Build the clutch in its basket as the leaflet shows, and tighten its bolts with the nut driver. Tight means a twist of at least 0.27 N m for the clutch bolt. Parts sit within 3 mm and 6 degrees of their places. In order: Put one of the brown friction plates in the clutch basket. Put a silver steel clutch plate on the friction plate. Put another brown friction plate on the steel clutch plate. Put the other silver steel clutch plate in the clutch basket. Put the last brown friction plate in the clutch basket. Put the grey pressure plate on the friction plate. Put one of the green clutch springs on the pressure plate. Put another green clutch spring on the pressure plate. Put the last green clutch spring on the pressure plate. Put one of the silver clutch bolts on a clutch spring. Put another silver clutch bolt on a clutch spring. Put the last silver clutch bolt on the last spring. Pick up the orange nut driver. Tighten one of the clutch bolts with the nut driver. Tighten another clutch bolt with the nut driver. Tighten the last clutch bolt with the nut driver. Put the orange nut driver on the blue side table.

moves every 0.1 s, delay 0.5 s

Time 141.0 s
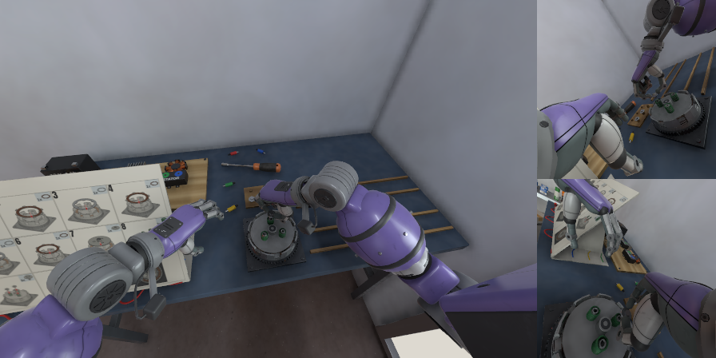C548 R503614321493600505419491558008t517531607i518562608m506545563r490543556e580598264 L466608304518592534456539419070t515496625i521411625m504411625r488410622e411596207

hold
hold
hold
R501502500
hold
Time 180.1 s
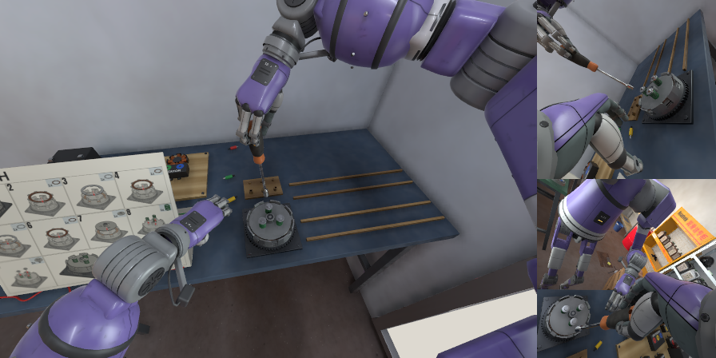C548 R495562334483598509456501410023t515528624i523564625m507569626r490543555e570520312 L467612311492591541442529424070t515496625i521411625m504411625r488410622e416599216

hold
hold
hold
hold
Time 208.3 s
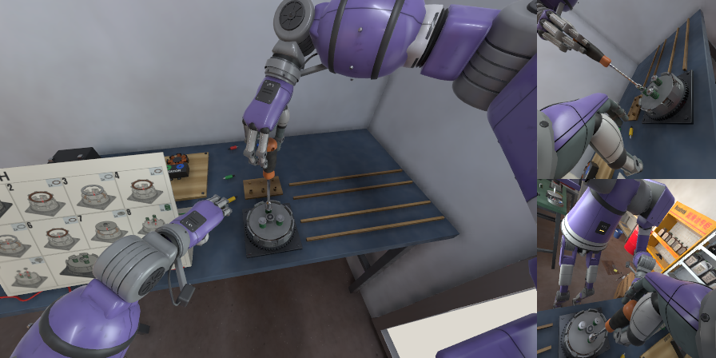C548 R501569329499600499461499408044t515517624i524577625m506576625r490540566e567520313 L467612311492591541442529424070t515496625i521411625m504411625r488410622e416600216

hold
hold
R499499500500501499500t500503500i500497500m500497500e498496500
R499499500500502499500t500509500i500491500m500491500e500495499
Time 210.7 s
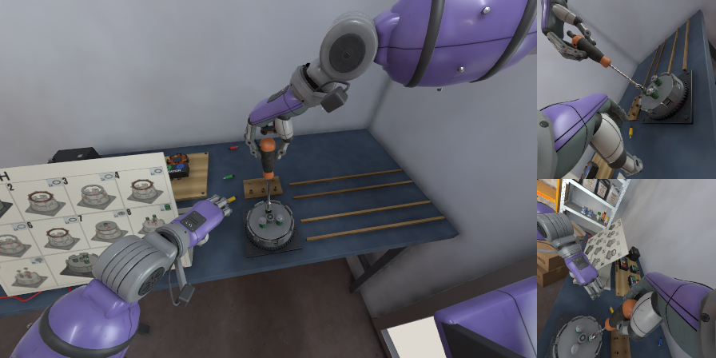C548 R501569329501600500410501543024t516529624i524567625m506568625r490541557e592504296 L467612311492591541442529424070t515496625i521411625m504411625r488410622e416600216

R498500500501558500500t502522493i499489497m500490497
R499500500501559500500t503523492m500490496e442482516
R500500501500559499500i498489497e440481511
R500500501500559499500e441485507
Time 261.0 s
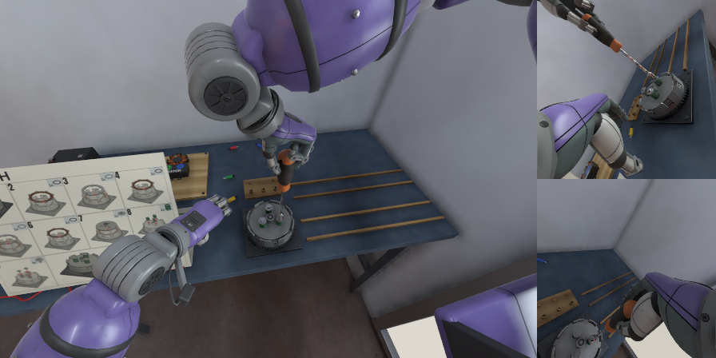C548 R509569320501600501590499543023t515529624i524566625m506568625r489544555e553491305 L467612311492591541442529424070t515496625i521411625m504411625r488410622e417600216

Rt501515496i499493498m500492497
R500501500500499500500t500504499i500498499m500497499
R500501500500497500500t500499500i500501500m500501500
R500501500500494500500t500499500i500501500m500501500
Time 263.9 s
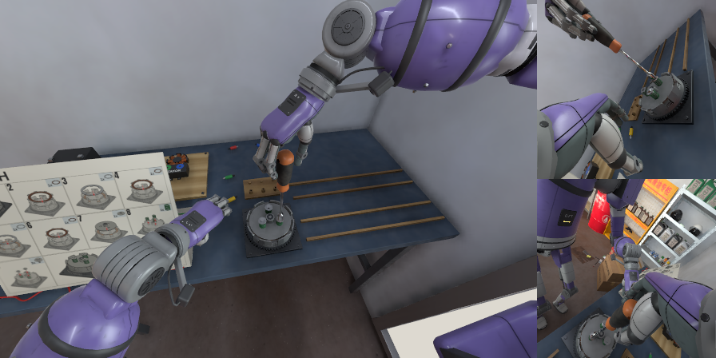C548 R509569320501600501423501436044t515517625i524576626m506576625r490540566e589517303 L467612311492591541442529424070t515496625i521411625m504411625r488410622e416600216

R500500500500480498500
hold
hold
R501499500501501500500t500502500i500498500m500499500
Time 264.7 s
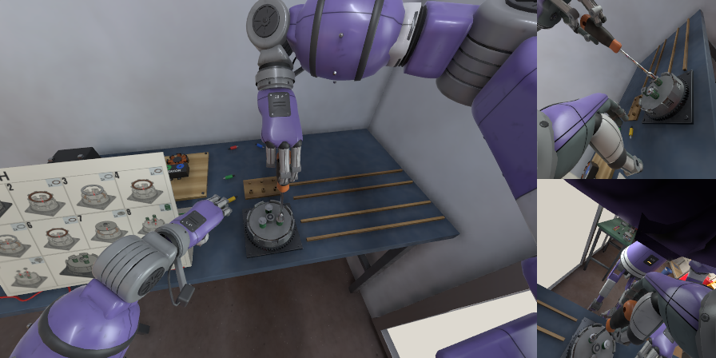C548 R509569319501600500508500400044t515517625i524576626m506576625r490540566e567518313 L467612311492591541442529424070t515496625i521411625m504411625r488410622e416600216

R500500500500515500500t501515496i499492498m500494498r500500499
R500500500500532500500t503530489i498486495m499486494r500500497e524499492
R501500500501548500500
R501500500501556501500t504524492i498487496m500486495r500500497e546496479
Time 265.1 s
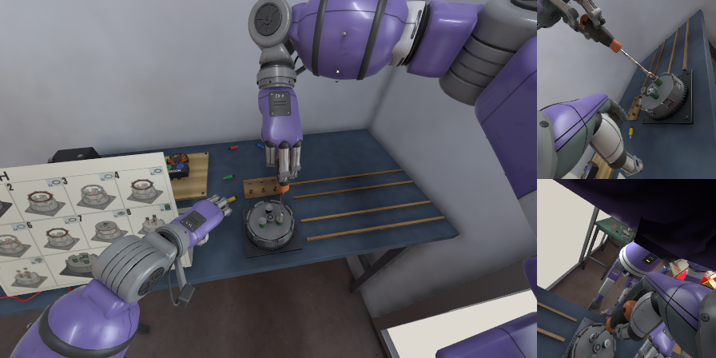C548 R509568319501600501504501400030t515524625i524569626m506569626r490540566e568518312 L467612311492591541442529424070t515496625i521411625m504411625r488410622e416600216

R501499500501558501500t504526491i498485496m500486495r500500497
R500499500501560501500t504528489i498484495m500485495
R500500500501558501500t504528490i497485496r500501497e540494471
R500499500501553502500t504525491i497487496m500487496
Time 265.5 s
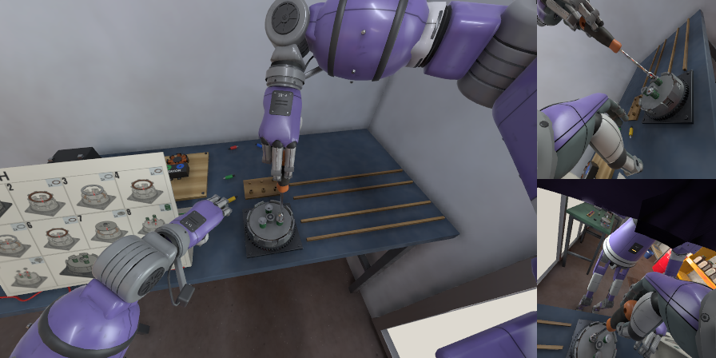C548 R509569319502600501462502408025t514528624i524567625m506569625r490541563e578518309 L467612311492591541442529424070t515496625i521411625m504411625r488410622e416600216

R500499500501549502500t504523493i498488497m500488497r500501497e523485477
R500500500500547501500t503520494i498489497m500490497
R500500500500545501500t503518495i498491498m500491497r500501498
R500500499500542501500t503514496i498492498m500493497
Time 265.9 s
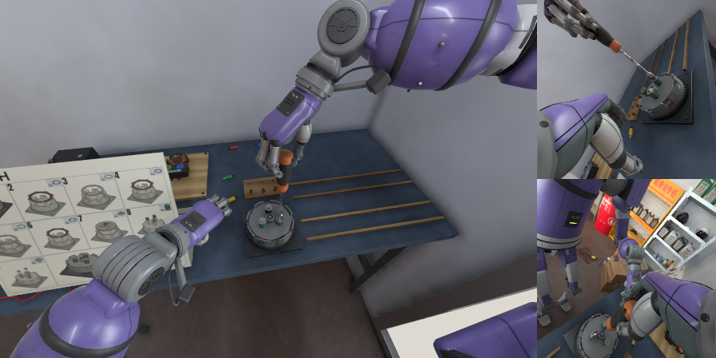C548 R509569320502600501406502466025t514528624i524566625m506568625r490541560e595516298 L467612311492591541442529424070t515496625i521411625m504411625r488410622e416600216

R500500499500543500500t502513497i499493499r500501499e498499503
R500500500501546500500i499493498
R499500502501548501500t502516496i499492498m500492498
R499500501501553501500
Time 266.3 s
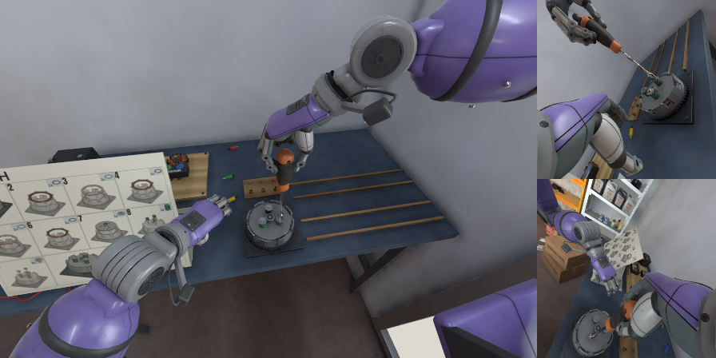C548 R509569320501600501405501532026t515527624i524567625m506568625r490542557e602511291 L467612311492591541442529424070t515496625i521411625m504411625r488410622e416600216

R499500501500557500500
R499500501501559500500e440476527
R499500501501559500500
R500500500501559500500t503515496m500493497e440484517
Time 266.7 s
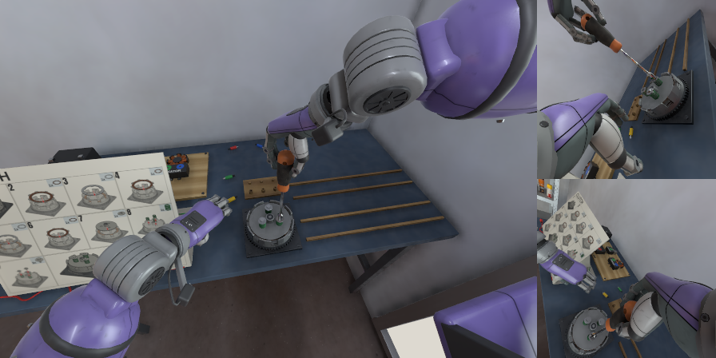C548 R509569320501600500442500581026t515526625i524566625m506568625r490543556e598509294 L467612311492591541442529424070t515496625i521411625m504411625r488410622e416600216

R500500500500559500500e443483509
R500500500500560499500e445473499
R500500499500554499500t503516496i498492498m500492497e455475494
R500500499501540500500t503518495i498491497m500491497
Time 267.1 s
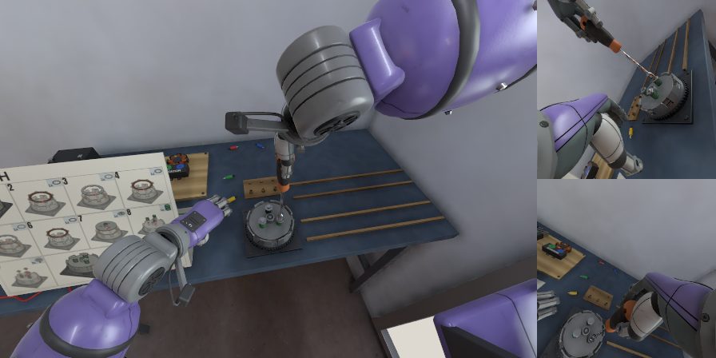C548 R509569320500600501520499598026t515526624i524567625m506568626r490543556e576500304 L467612311492591541442529424070t515496625i521411625m504411625r488410622e417600216

R500501500500524500500t503519494i498490497
hold
R500501500500503500500t504520494m499490496
R500501500t504522493i498489497m499489496
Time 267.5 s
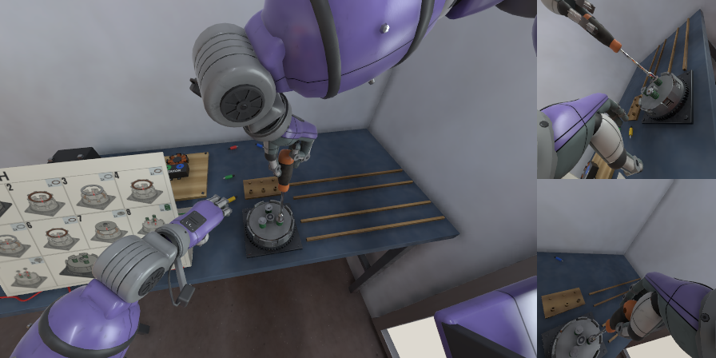C548 R509569320501600501585499553026t515527624i524567626m506568625r490543556e555492305 L467612311492591541442529424070t515496625i521411625m504411625r488410622e417600216

Rt504523493i498488497m500488496
hold
Rt503515496i498492498m500492498
R500501500500499500500t500504499i499498499m499498499
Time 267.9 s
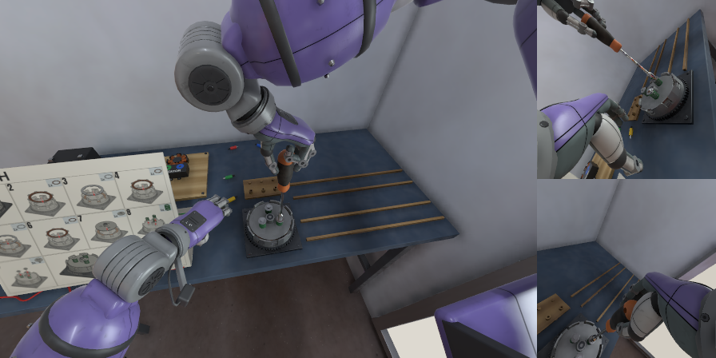C548 R509569320501600501594499534026t515527624i524567625m506568625r490543556e551492306 L467612311492591541442529424070t515496625i521411625m504411625r488410622e416600216

R500501500500497500500t500499500i500501500m499501500
R500501500500494500500t500499500i500502500m500502500
R500501500500486500500t500499500i500502500m500502500
R500500500499470500500t500498500i500502500m500502500
R500500500499455499500t500493500i500507500m500507500r500499502e526494494
R500500500500447499500t500492500i500507500m501507500r500498506
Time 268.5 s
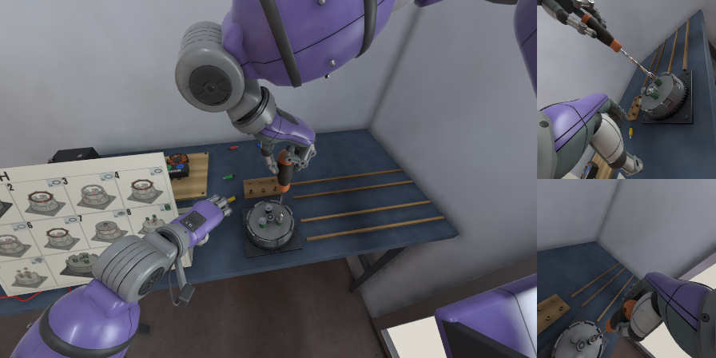C548 R509569320501600501594499534027t514526624i524567625m505569625r490543556e552492306 L467612311492591541442529424070t515496625i521411625m504411625r488410622e416600216

R500500500500446500500t500495500m501504500r500497507
R500500500499447500500m501500500r500499506e553507489
R501499500500447500500r500500504
R500500499500446500500
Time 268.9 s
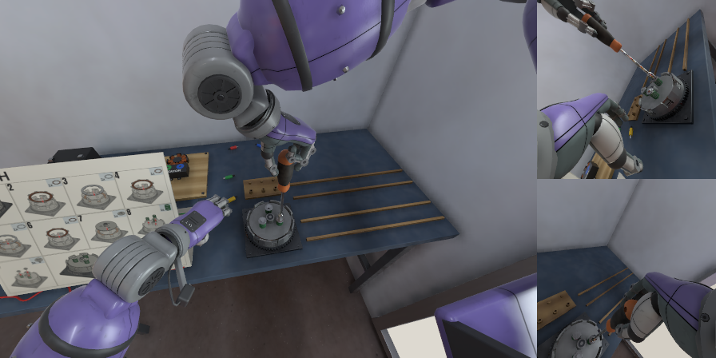C548 R509569320501600500579499561032t515524624i524570626m505571625r490543556e558491304 L467612311492591541442529424070t515496625i521411625m504411625r488410622e417600216

R500500500499447500500e560535483
R501500501499448500500r500500501
R501500501500450500500
R501500501500452500500
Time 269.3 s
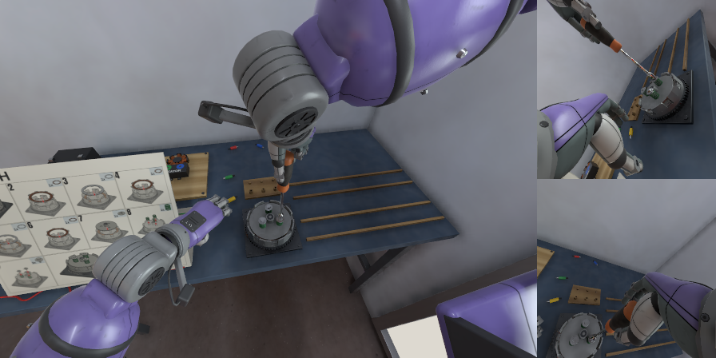C548 R509569320501600500515500599044t515517624i524576626m506577625r490540564e577494300 L467612311493591541442529424070t515496625i521411625m504411625r488410622e416600216

R500500501499456500500e514511491
R500500501499458500500e508514498
R500499501500458500500e502524506 Le500501499
R500501501499456500500e495531514
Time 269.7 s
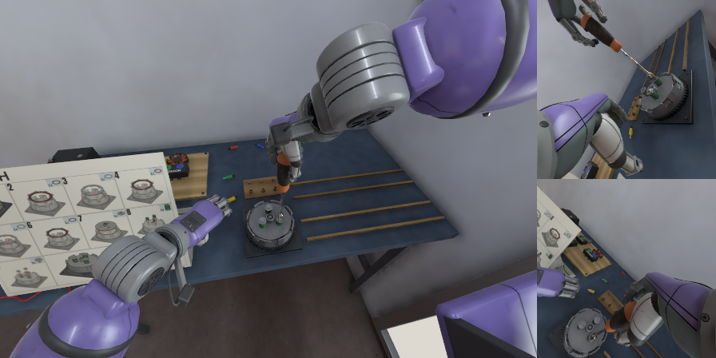C548 R509569319501600501443500582044t515517624i524576626m507576625r490541566e598506293 L467612311492591541442529424070t515496625i521411625m504411625r488410622e416600216

R500500501499452500500
R500501500499448500500
R499500500500447500500
R499500500500451500500
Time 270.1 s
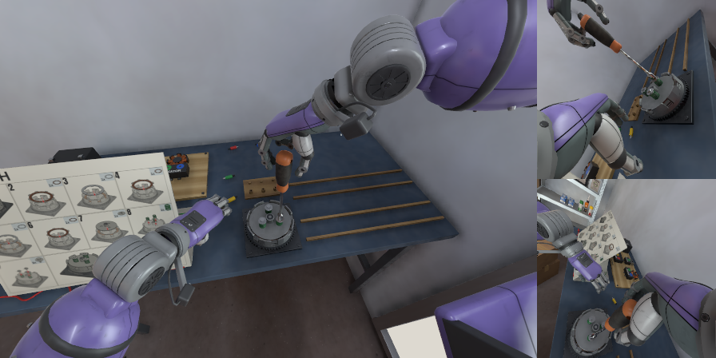C548 R509569320501600501406501533044t515517624i524576626m507576625r490541566e602514292 L467612311492591541442529424070t515496625i521411625m504411625r488410622e416600216

R499500499500469500500e478500515
hold
R501500500
hold
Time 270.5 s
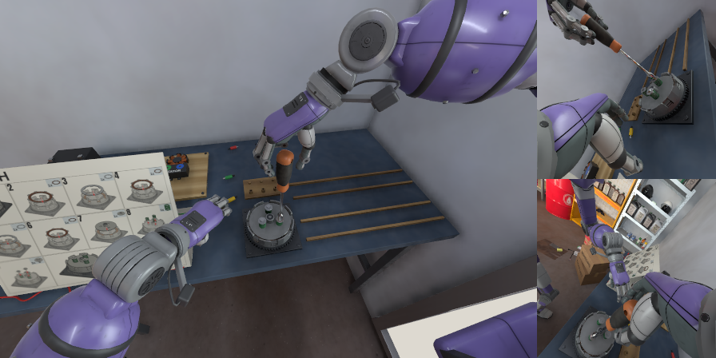C548 R509569320501600500406501465044t515517624i524576626m507576625r490541566e594521300 L467612311492591541442529424070t515496625i521411625m504411625r488410622e416600216

hold
hold
hold
hold
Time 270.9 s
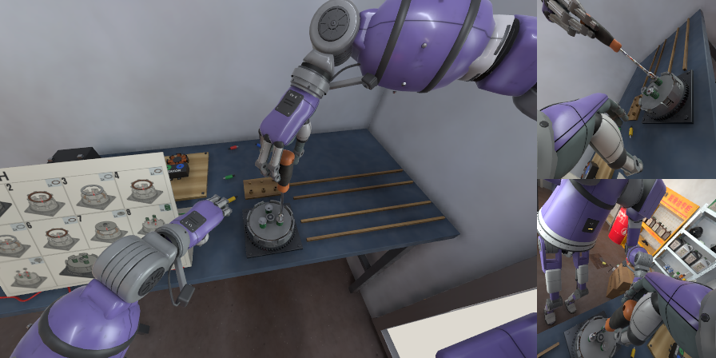C548 R509569319500600501425501433044t515517624i524576626m507576625r490541566e589521304 L467612311492591541442529424070t515496625i521411625m504411625r488410622e417600216

hold
hold
hold
hold
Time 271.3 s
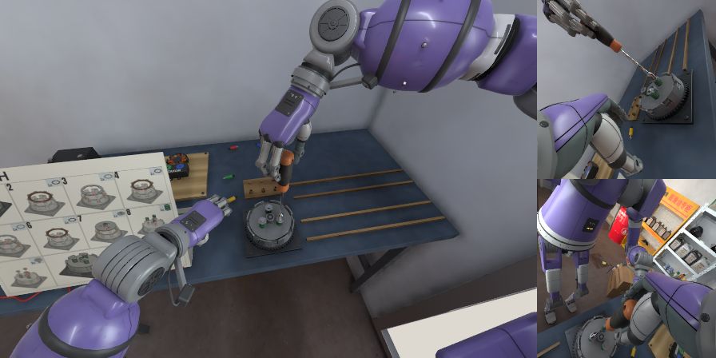C548 R509569320501600501425501434044t515517624i524576626m507576625r490541566e589521304 L467612311492591541442529424070t515496625i521411625m504411625r488410622e417600216

R501499499t500503500i499497500m500497500
Rt500508500i499491500m500492500
Rt500512500i500487500m500488500
Rt500511500i500492500m500490500
Rt501510498i499496499m500496498r500500499
R500500500t503526491i498490496m499489495r500500497
Rt505540482i498482493m499482491
Rt505538482i498480493m499481491r500500497
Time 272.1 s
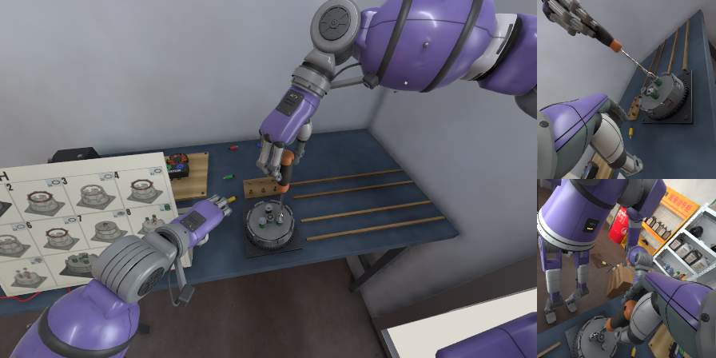C548 R509569319501600501425501434033t515522624i523570626m507571625r490541566e589521304 L467612311492591541442529424070t515496625i521411625m504411625r488410622e416600216

Rt504539482i497476492m499477490r500500497
hold
Rm499478490r500501497
Ri497478492m499479491
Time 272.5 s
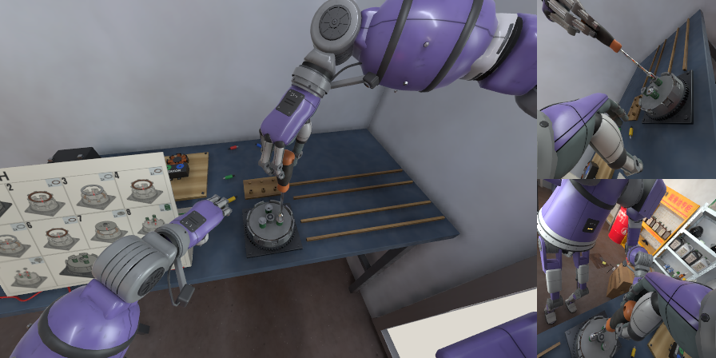C548 R509569319501600501425501434026t515527624i523567625m506568625r490541564e589521304 L467612311492591541442529424070t515496625i521411625m504411625r488410622e417600216

R500500500500503500500t504537483i497480492m499481491r500501497
R500500500500520500500t504536484i497480493m499481492
R501500500501539500500t504535485i497481493r500501498
R501500500501548500500r500501498e530493476
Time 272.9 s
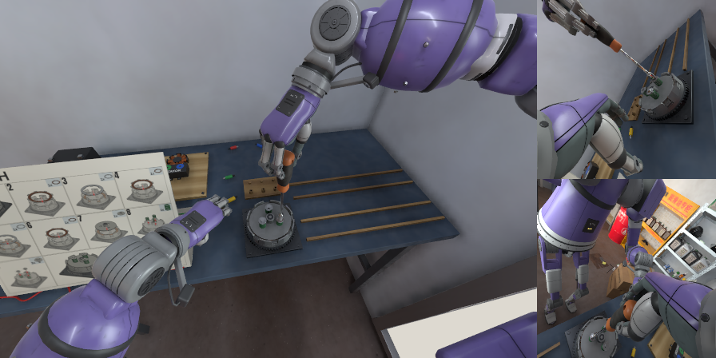C548 R509569319501600501425501434025t515527624i524566626m506567625r490541561e589521304 L467612311492591541442529424070t515496625i521411625m504411625r488410622e417600216

R501500500501550501500
R500499500500549501500
R499499499500548501500
R499499500500547501500t508536485
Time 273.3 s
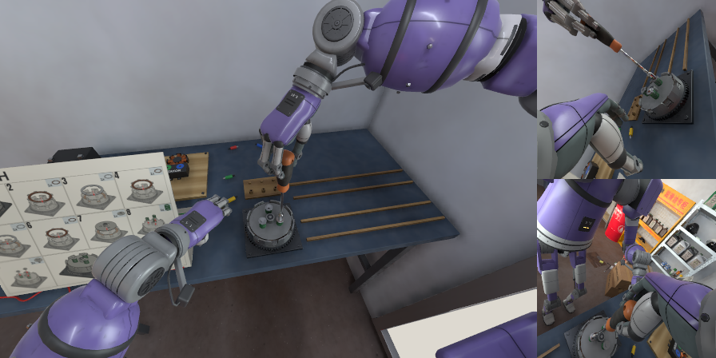C548 R509569319501600501414501449025t514527624i525566625m506567625r490542557e594521300 L467612311492591541442529424070t515496625i521411625m504411625r488410622e417600216

R500499500501547501500e498487498
R500499501501540501500t512536485i496483494m499480491
R500499501501529500500
R500499501500517500500t515535486i497485495
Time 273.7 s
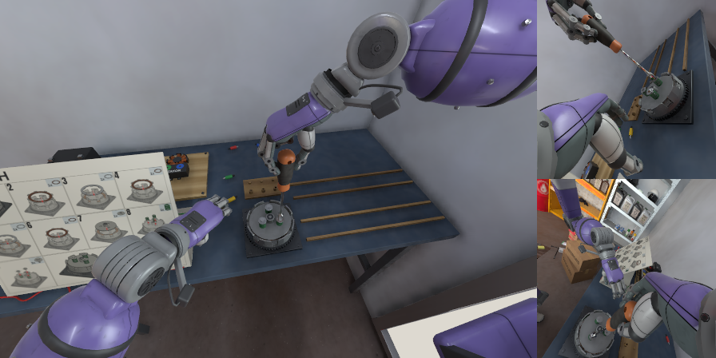C548 R509569319501600501401501516025t511527624i525565625m506568625r490543556e603517292 L467612311492591541442529424070t515496625i521411625m504411625r488410622e417600216

R500499501500508500500
Rt517534486
hold
Rt518533487i496486495
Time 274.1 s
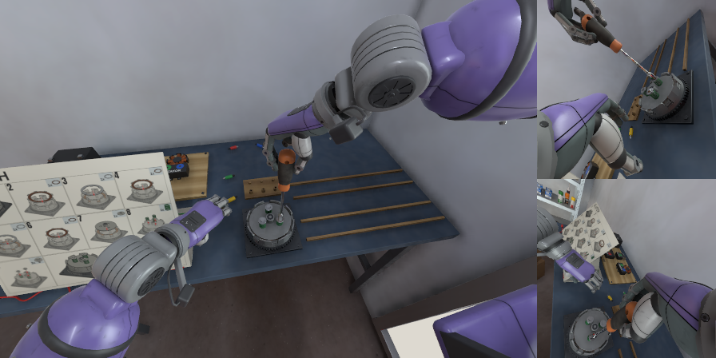C548 R509569319500600501426500567024t507527623i524564625m507569626r490543556e601514293 L467612311492591541442529424070t515496625i521411625m504411625r488410622e417600216

R501500500500506500500t518533487m498480491
R501500500500514500500t518533487i497486495
R501500500500519500500
R500500501500520500500t519534486
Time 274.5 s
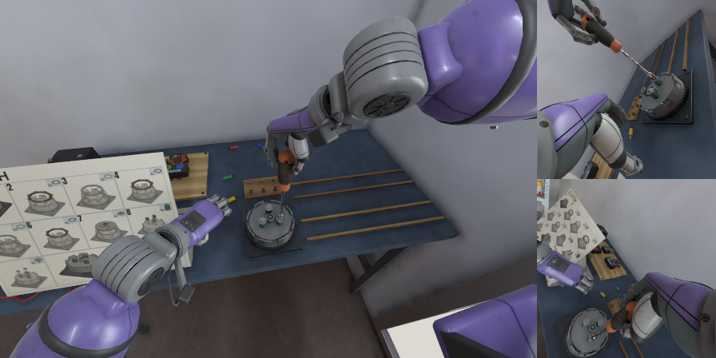C548 R509569319500600501433500574024t508527623i525563625m507569626r490543556e600513293 L467612311492591541442529424070t515496625i521411625m504411625r488410622e417600216

R500500501500521500500e483488510
R501500500500521499500
R501499500500516499500t521534486i497485495m498479491
R500500500500509500500
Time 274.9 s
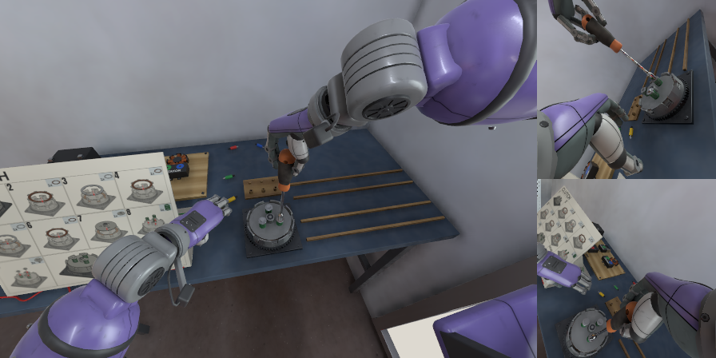C548 R509569319500600501442499581025t508527624i524564625m507569626r490543556e598512295 L467612311492591541442529424070t515496625i521411625m504411625r488410622e416600216

hold
Rt521533486m500482492
Rt520532487m500483493
R500500500500506500500t520531488
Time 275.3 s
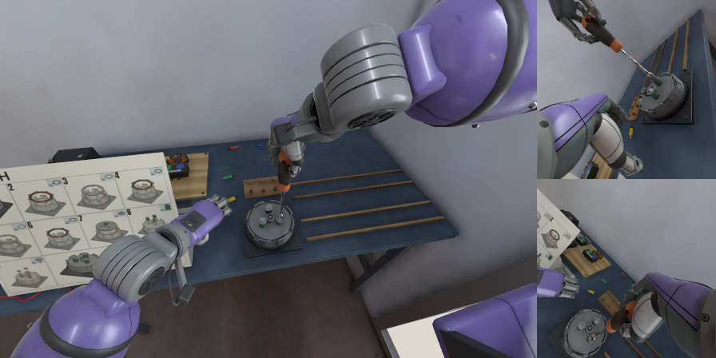C548 R509569320501600501465499594024t509527624i525563625m507569626r490543556e592509299 L467612311492591541442529424070t515496625i521411625m504411625r488410622e417600216

R501500500500514500500t520530488
R501500500500519500500t519530488i495486495
R500500501500521500500
R500500501500517500500
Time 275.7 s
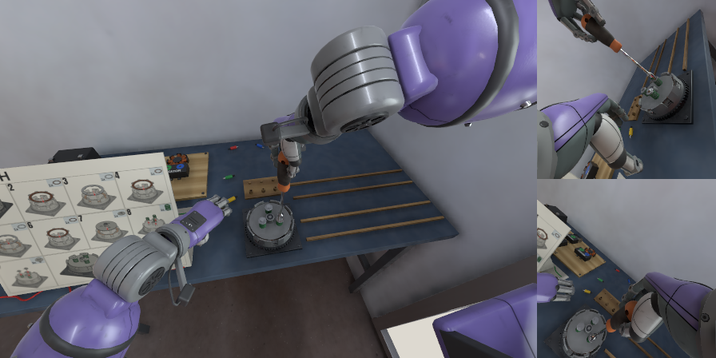C548 R509569319500600501469499595023t510528624i526564625m505567625r490543556e592509299 L467612311492591541442529424070t515496625i521411625m504411625r488410622e416600216

hold
R502499500500504499500
hold
hold
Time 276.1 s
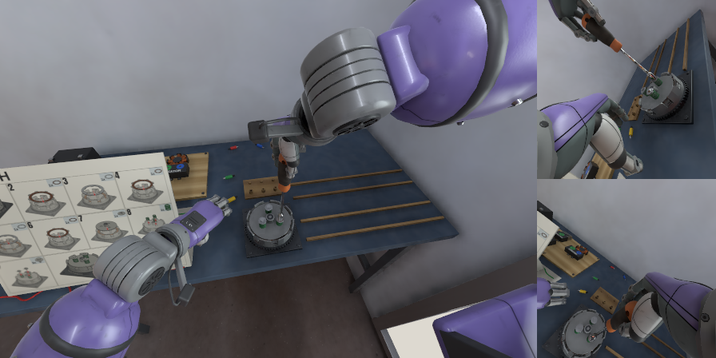C548 R509569319500600501485499599023t510527624i525563625m505568625r490543556e586507302 L467612311492591541442529424070t515496625i521411625m504411625r488410622e417600216

R500500501500499500500
R501500500500495500500
R501500500500491500500e509500495
R501500500500490500500
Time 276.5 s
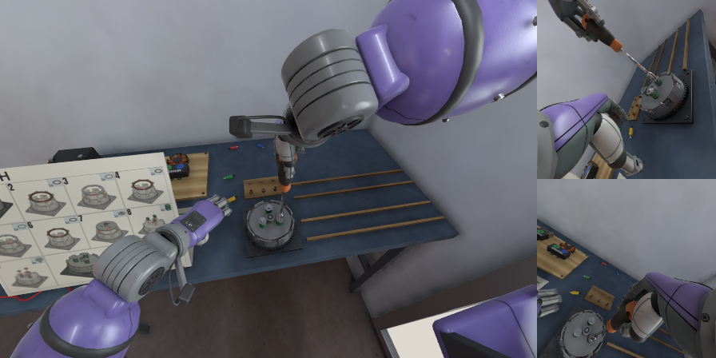C548 R509569319501600501495499600023t509528624i525563625m505568625r490543556e584506303 L467612311492591541442529424070t515496625i521411625m504411625r488410622e417600216

R501495501500491500500
R501489500500494500500t518531487i496485494m500483492
R500485501501494500500
R498484500502491500500t504530488i498486495m501484493
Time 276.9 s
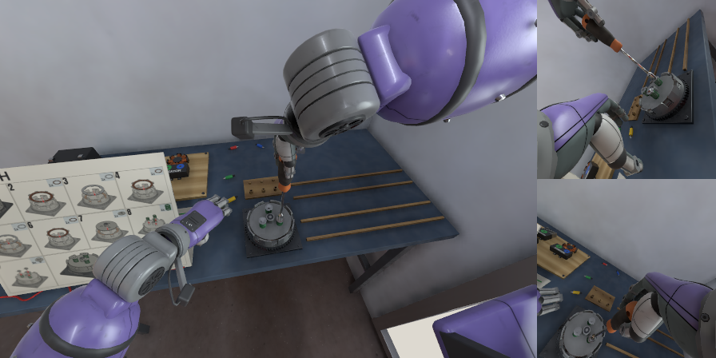C548 R509569319501600501489499599023t510527624i524563625m505568625r490543556e586507302 L467612311492591541442529424070t515496625i521411625m504411625r488410622e417600216

R498485499502484500500
R498498497501475500500t489519493i499489496m502490496
R498500498501466500500i498490497m501487495
R498501498502460500500t496521492i498490497m501484494e524515485
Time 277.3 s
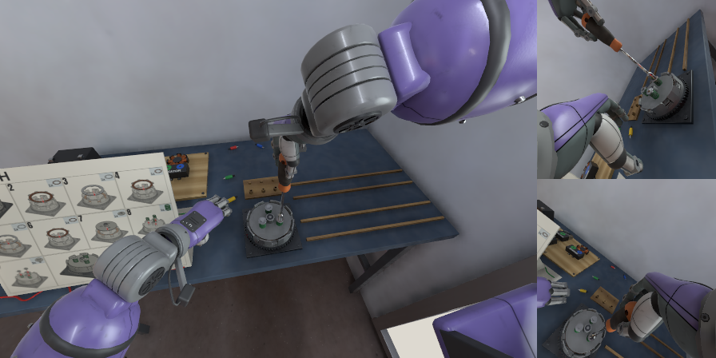C548 R509568319501600500476501597024t515527624i524565625m504567625r490543556e590507299 L467612311492591541442529424070t515496625i521411625m504411625r488410622e416600216

R497500497503456500500t501527489i498489496m500481492
R497499497503455500500t504530488i498488496m500479491
R496499498503454500500t504531487
R497499498503454500500t504530488
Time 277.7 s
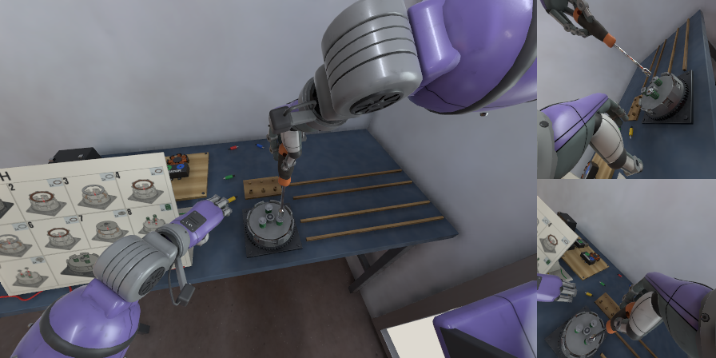C548 R508564319501600503450498587019t518531623i524562624m505568625r490543556e597511295 L467613311492591541442529424070t515496625i521411625m504411625r488410622e417600216

R497499498503454500500t503529488e495507508
R497499498503454500500
R496500498503454500500t503527489i497489496m501480491
R496500497503454500500e477506521
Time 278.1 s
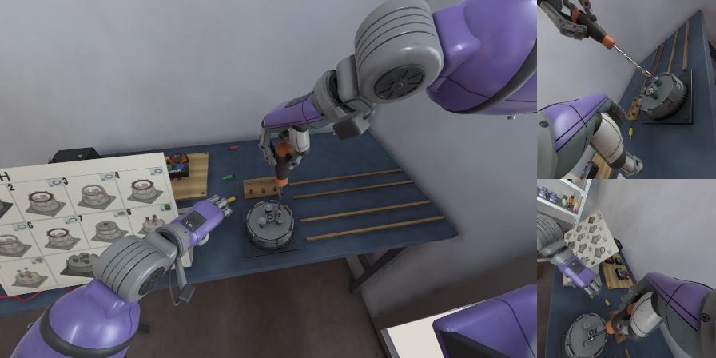C548 R507564318498600506409496542019t516531623i524561624m505568626r490543556e603516291 L467612311492591541442529424070t515496625i521411625m504411625r488410622e416600216

R496500497503454500500t503526489m500481491e472502522
R496499498503455500500i498490496e469501522
R496499498503457500500e467501521
R497500498503462500500t503527489i498489496m500481492e468500518
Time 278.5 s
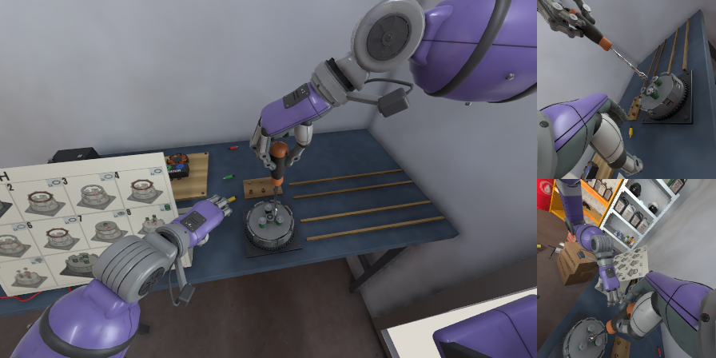C548 R505563317494599508403495478018t517531623i524561625m505568626r490543556e599519296 L467612311492591541442529424070t515496625i521411625m504411625r488410622e416600216

R498499499502469500500t503528488i498488496
R498500499502478499500t503529487m500480491
R499500499501487499500
hold
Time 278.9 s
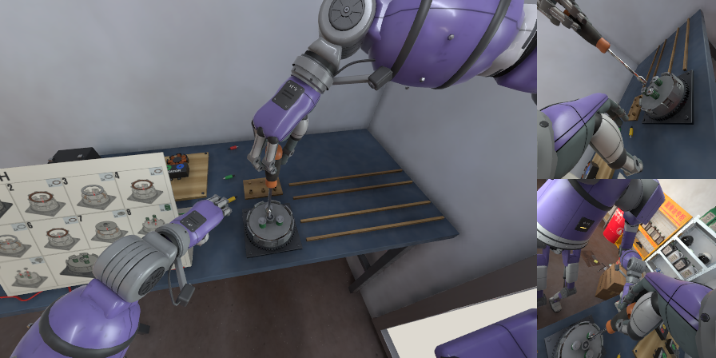C548 R504563316488599506436497423019t518531623i524562624m505568625r490543556e586520305 L467612311492591541442529424070t515496625i521411625m504411625r488410622e417600216

R500500501500499500500t501528488
hold
R500499500
Rt500527489m501481492
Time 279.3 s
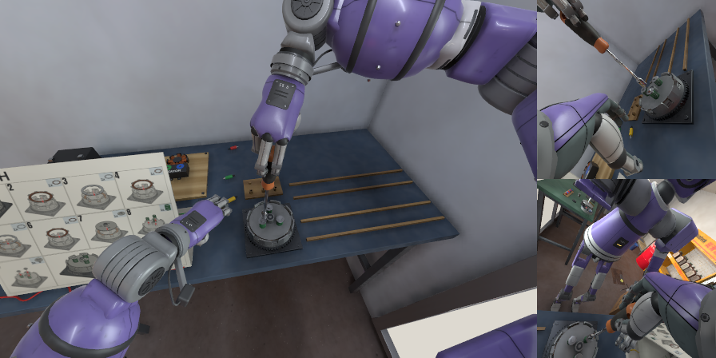C548 R503563316487599504471500404018t520531623i525562625m505567625r490543556e578520309 L467612311492591541442529424070t515496625i521411625m504411625r488410622e417600216

hold
hold
R502505495501500502500
R502509491503500503500t501526490i497489496m499482492
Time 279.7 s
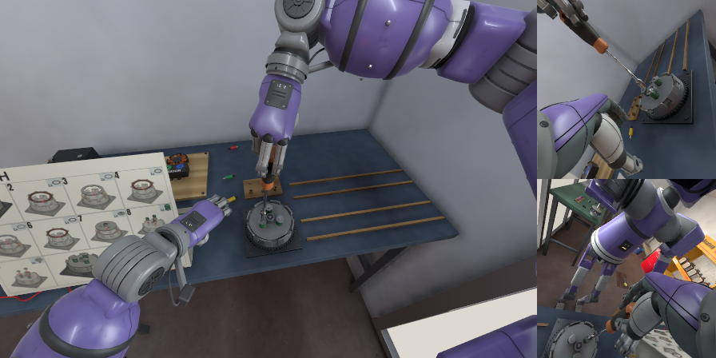C548 R503563316487599503474500404018t520531623i525562625m505567625r490543556e577520309 L467612311492591541442529424070t515496625i521411625m504411625r488410622e416600216

R502511492
R501508496501501501500t501525490
R500506499499508501500t500525490
R500502499498516501500e514500493
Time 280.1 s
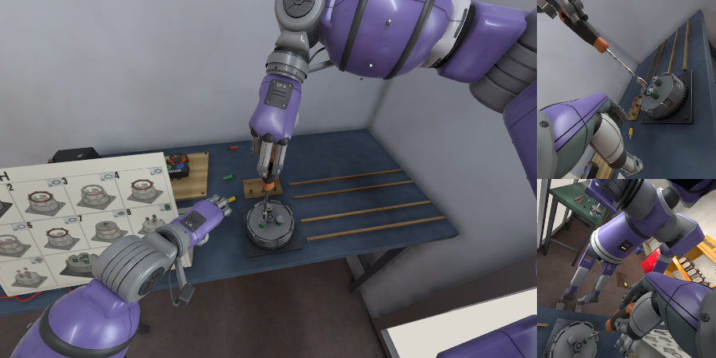C548 R503563316487599503474500404019t520531623i525562625m506567625r490543556e578520309 L467612311492591541442529424070t515496625i521411625m504411625r488410622e416600216

R500502499497527502500t500527489
R500502499497534503500
R499502498497540504500e532499479
R498502498496542503500
